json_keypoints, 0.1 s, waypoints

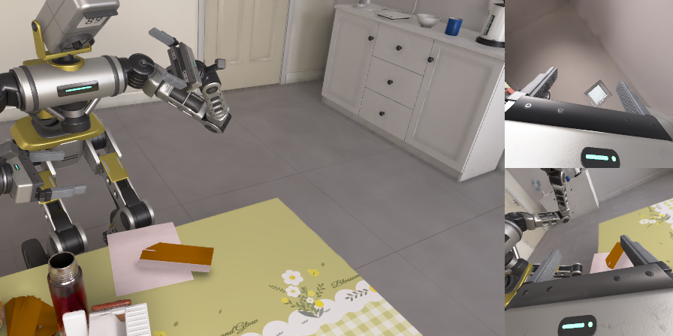R 470 -163 336, -5 97 -24, 98 0 -20, 110. L 432 93 553, 24 -82 51, -75 18 64, 110. Camera 1303 -390 846, -63 58 -51, 64 76 8
{"right": {"points": [476.5, -279.6, 364.8, 406.4, -163.5, 349.3, 533.7, -162.9, 323.0]}, "left": {"points": [403.2, 192.2, 491.6, 383.5, 105.2, 594.9, 480.5, 81.5, 511.6]}}

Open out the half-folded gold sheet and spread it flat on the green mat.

{"right": {"points": [476.7, -279.5, 364.7, 406.5, -163.5, 349.2, 533.8, -162.8, 322.8]}, "left": {"points": [439.1, 185.3, 471.1, 468.4, 145.7, 598.4, 513.4, 74.4, 499.5]}}
